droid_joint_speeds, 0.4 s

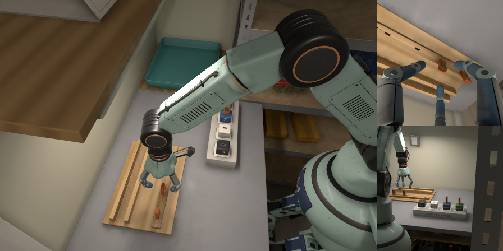R joints -9 36 92 -2 45 -80, 526 86 900, 1 0 -100, 0 100 0, 66, tips 0 -41 147, 36 21 147, -36 21 147. Torso joints 278. Base. Camera 398 439 1597, 9 -64 -76, -99 -17 2

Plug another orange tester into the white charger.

[0.00, 0.10, 0.00, 0.00, -0.10, -0.02, 0.77, 0.000, 0.050, 0.000, -0.037, -0.022, 0.000, 0.040, -0.024, 0.000, 0.000, 0.000, 0.000, 0.000]
